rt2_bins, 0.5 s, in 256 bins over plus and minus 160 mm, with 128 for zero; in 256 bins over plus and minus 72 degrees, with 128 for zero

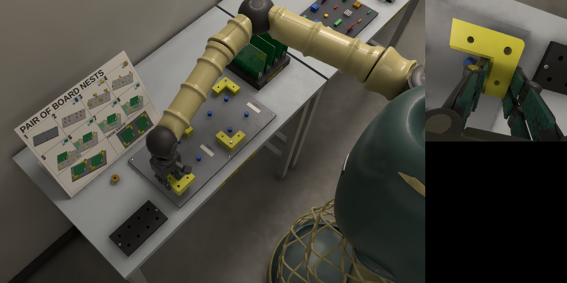R 682 147 67, 0 0 -100, 35 94 0, 29. Base. Camera 323 640 1317, 20 -46 -86, -92 -39 0

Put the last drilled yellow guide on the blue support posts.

0 128 128 104 128 128 127 206 128 128 128
